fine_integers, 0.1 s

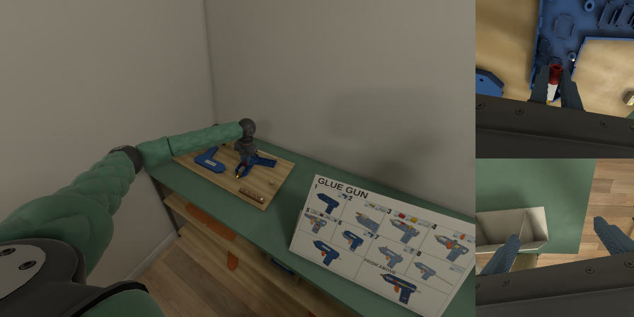R 645 -560 1167, 0 0 -100, 0 -100 0, 110. L 818 230 855, 0 0 -100, -15 -99 0, 17. Base. Head 20 40. Camera 142 26 1480, 71 26 -65, 34 -94 0
64454,-56038,116741,-31401,0,27,11000,81753,23008,85476,31319,-2335,10,1733,0,0,0,3474,6992

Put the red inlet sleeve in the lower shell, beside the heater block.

64490,-56011,116745,-31409,0,34,11000,81819,23018,85142,31314,-2332,15,1523,1,2,0,3468,6993
